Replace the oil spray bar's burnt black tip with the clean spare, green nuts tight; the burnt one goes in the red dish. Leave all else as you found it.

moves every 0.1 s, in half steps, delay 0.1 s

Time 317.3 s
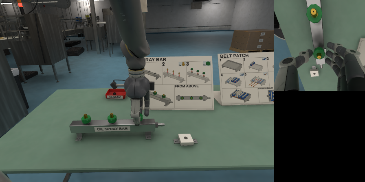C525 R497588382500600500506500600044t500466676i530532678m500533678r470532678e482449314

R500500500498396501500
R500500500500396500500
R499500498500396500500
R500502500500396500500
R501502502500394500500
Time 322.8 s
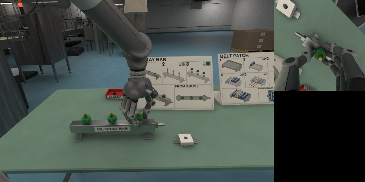C525 R498589382500600500415500448037t500472676i530521676m500532679r470522676e443457329

Rt500495500i500509501m500503499r500508501
Rt500496500i500508501m500500499r500507501
R500500500500496500500m500498500r500504501
R497500499500462500500i500503501r500503501
R499500498500420500500t500499500
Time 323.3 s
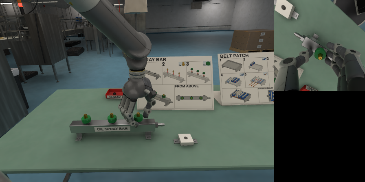C525 R497589382500600500416500446044t500466676i530531677m500533678r470531677e440458330

R501500497500400500500
R500500500500394500500
R498500501500394500500
R500498500500396500500
R502498499500396500500
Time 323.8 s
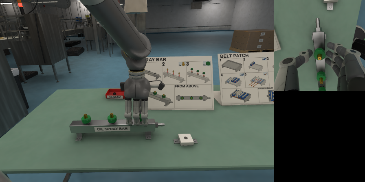C525 R497589382500600500498500400044t500465676i530533678m500533678r470532678e451453326

R500500500501396502500
R500500500501394502500
R500498500500396500500
R499500498500396500500
R500500500500396500500e546494484
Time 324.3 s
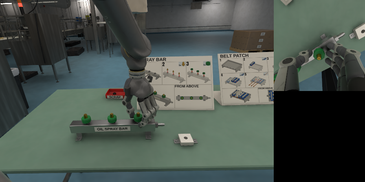C525 R497589382500600500584500446044t500465676i530533678m500533678r470532678e462450322

R502500499500394500500
R502498499501396502500
R498500501499396503500
R498500501500396500500
R502500499500396500500
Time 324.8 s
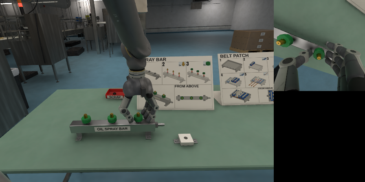C525 R497589382500600500589500545044t500465676i530533678m500533678r470532678e473449318

R501500497500396500500
R500500500500396500500
R500500500498396501500
R500500500498394501500
R500500500500394500500
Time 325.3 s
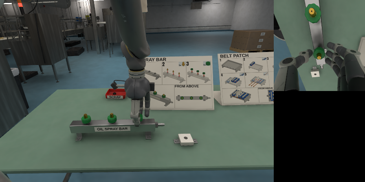C525 R497589382500600499508501600044t500465676i530533678m500533678r470532678e482449315

R500500500500396500500
R499500498500396500500
R500500500500394500500
R500500500500396500500
R500500500500396500500
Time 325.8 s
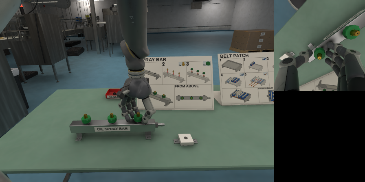C525 R497589382501600500419501558044t500465676i530533678m500533678r470532678e491451311

R500500500500396500500
R502500499498396501500
R502500499500394500500
R500500500500398500500
R500500500500400500500t500501500i500498500m500498500r500499500
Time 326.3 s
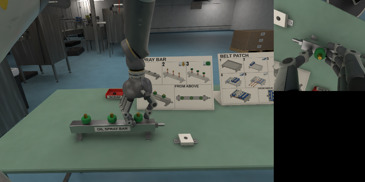C525 R497589381500600500408501461044t500465676i530533678m500533678r470532678e500454308

R501500502500400500500t500510500i500490500m500490500r500490500
R500502500500400500500t500503500i500499500m500499500r500499500e543526486
R500500500500428500500t500503500i500497500m500497500r500498500e543526484
R502500499500470500500t500501500i500499500r500499500
R498500501t500506498i500495499m500495499r500495499
